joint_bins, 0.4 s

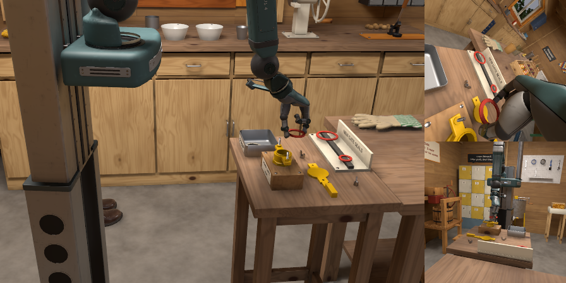R joints -17 55 117 -30 -17, 539 152 135, 10 -16 -98, 86 51 1, 33, tips 15 13 124, 15 77 125, 6 44 71. Torso joints 857. Base. Camera 309 -1074 667, -1 91 -42, 100 2 3

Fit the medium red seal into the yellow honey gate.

137 138 146 99 128 83 128 128 128 128 128 128 128 128 128 128 128 128 128
